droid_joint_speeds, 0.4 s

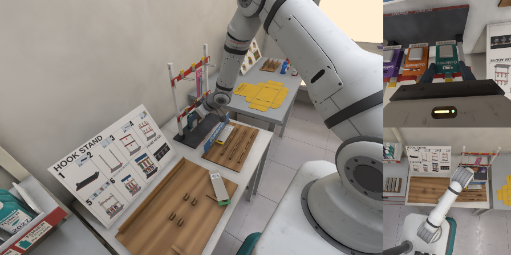R joints 25 55 106 -52 -28 22, 668 -196 878, 68 9 -73, -14 99 0, 59. Torso joints 607. Base. Camera 155 319 1415, 56 -53 -64, -73 -68 -8

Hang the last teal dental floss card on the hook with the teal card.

[-0.01, 0.01, -0.02, -0.01, 0.01, 0.02, 0.36, 0.000, 0.000, 0.000, 0.000]
